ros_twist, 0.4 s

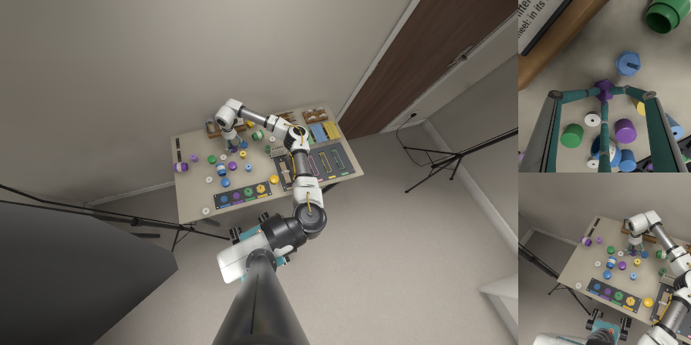R 620 -110 37, 0 1 -100, -99 -17 0, 22, tips 0 -17 199, 15 8 200, -15 8 199. Camera 51 -30 1014, 32 -15 -93, -42 -91 0

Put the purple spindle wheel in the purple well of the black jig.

twist: {linear: {x: 0.002, y: 0.000, z: -0.001}, angular: {x: 0.00, y: 0.00, z: 0.00}}
gripper: {position: 0.014}
thumb: {thumb_x: 0.000, thumb_y: 0.010, thumb_z: 0.000}
index: {index_x: -0.013, index_y: -0.005, index_z: 0.000}
middle: {middle_x: 0.006, middle_y: -0.004, middle_z: 0.000}
